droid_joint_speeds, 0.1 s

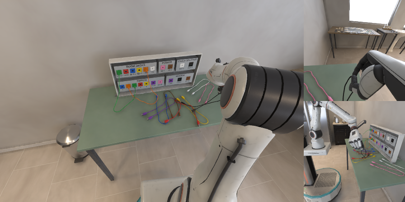R joints 26 12 108 -68 49 116, 587 -382 197, 44 -15 -88, -32 -95 1, 0, tips 25 57 155, 27 74 157, 9 64 89, -14 61 79, -31 59 72. Torso joints 461. Base. Camera 23 147 731, 71 -7 -70, -10 -100 0

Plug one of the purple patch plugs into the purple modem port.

[0.05, 0.02, -0.02, 0.02, -0.04, -0.03, 1.00, 0.000, 0.000, 0.000, 0.000, 0.000, 0.000, 0.000, 0.000, 0.000, 0.000, 0.000, 0.000, 0.000, 0.000, 0.000, 0.000, 0.000, 0.000, 0.00]
